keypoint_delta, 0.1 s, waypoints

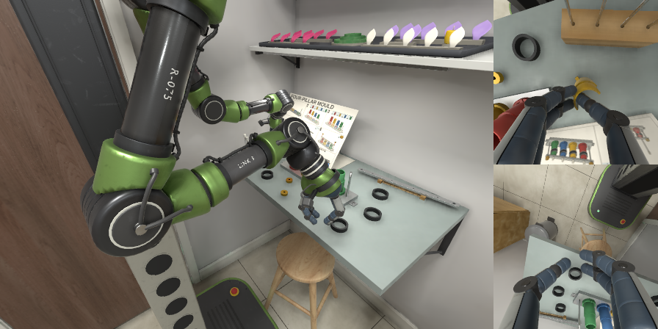R 157 447 451, 10 99 3, -86 7 51, 13, tips 0 -16 146, 12 14 147, -12 14 147. L 90 534 1053, -11 99 -11, -25 8 97, 0, tips 0 8 146, 12 -7 147, -12 -8 147. Base. Camera 1484, -4 52 85, 100 8 0

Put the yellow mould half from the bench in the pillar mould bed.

R500500500496500503504500498t500500500i500499499m500500500 L500478501500500498500500498t500486493i500510495m500508496 B500500500
